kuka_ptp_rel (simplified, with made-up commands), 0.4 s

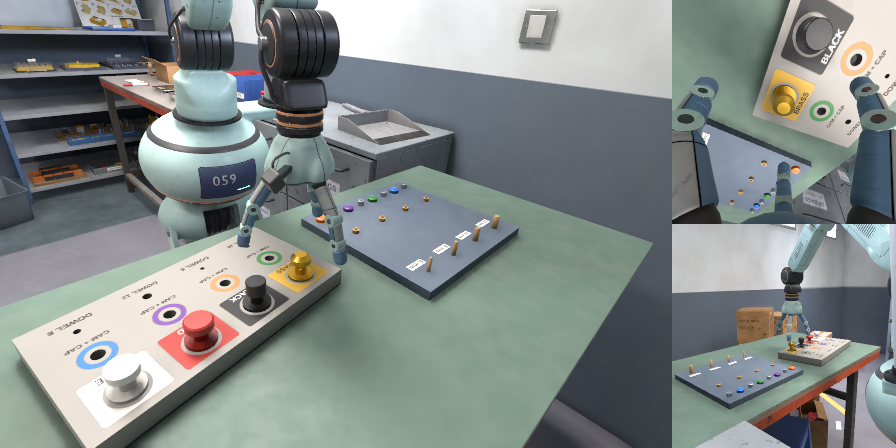R joints 7 33 97 2 42 163, 508 -65 106, 0 0 -100, -99 -15 0, 142, tips 0 -82 147, 71 41 147, -71 41 147. Torso joints 282. Base. Camera 922 -316 383, -70 53 -47, 59 81 4

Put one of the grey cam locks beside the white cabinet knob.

PTP_REL {A1 -1.50, A2 -1.63, A3 1.95, A4 -0.28, A5 -0.34, A6 1.18}
GRIP(122.7)
SET_thumb({thumb_x 0.0, thumb_y 12.3, thumb_z -0.1})
SET_index({index_x -10.3, index_y -6.0, index_z 0.5})
SET_middle({middle_x 10.5, middle_y -6.2, middle_z 0.2})
